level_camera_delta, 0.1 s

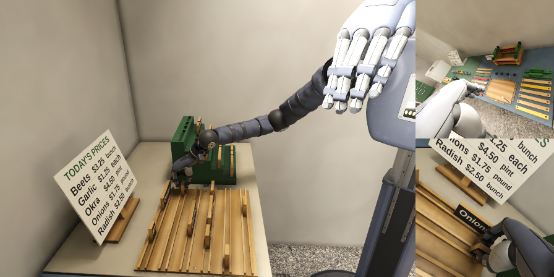R -117 587 852, 0 100 0, -100 0 8, 9, tips 15 35 125, 24 59 126, 7 60 125, -10 40 66, -22 39 59. L 202 97 361, 0 100 0, 72 0 69, 96, tips 15 12 123, 21 -106 124, 4 -106 125, -13 -107 122, -28 -104 102. Base. Camera 633, -1 41 91, 100 3 0

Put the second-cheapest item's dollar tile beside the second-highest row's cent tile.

R501493499500500500491t502515495i498493497m499493497r500500497l501500497 L500500500
